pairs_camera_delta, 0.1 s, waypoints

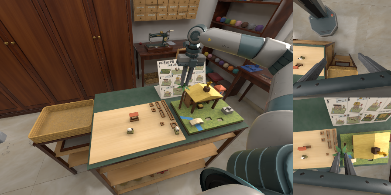R 220 -82 677, -1 76 65, 100 -1 3, 16. L -468 132 298, 0 75 66, -89 30 -34, 128. Base. Head -27 41. Camera 1447, 0 -75 -66

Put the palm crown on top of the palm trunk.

R: position x=+18 y=+2 z=+23 rotation rx=+0.5 ry=+0.8 rz=+0.2 grip=-8 | L: position x=+0 y=+0 z=+0 | base forward=+0 left=+0 turn_left=+0.0 | head pan=+0.7 tilt=+0.0
